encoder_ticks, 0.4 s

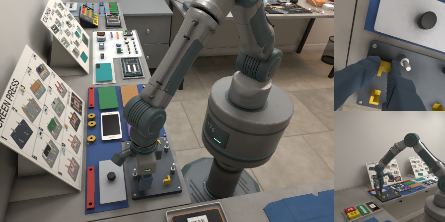R joints -16 36 101 -2 43 -146, 566 147 32, 0 -2 -100, -28 -96 2, 17. Torso joints 106. Base. Camera 754 540 657, -41 -65 -64, -87 49 6
1867,2463,3198,2027,2534,385,17,106,0,0,2048

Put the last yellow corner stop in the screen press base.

1867,2472,3201,2026,2523,386,12,106,0,0,2048
